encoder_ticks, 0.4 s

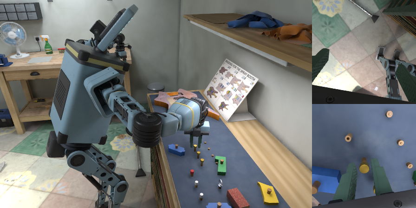R joints 130 96 -113 117 84 -84 -31, 348 -504 53, 1 -1 -100, 79 -61 1, 25. L joints 138 83 -98 121 -80 101 -142, 374 415 191, 1 0 -100, -2 -100 0, 110. Torso joints 433. Base. Camera -233 -1136 711, 45 77 -46, 86 -51 -2
3525,3142,759,3378,3009,1092,1697,25,3613,2996,929,3426,1138,3200,428,110,433,0,0,2048

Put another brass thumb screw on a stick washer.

3525,3142,759,3378,3009,1092,1697,0,3613,2996,929,3426,1138,3200,428,110,433,0,0,2048
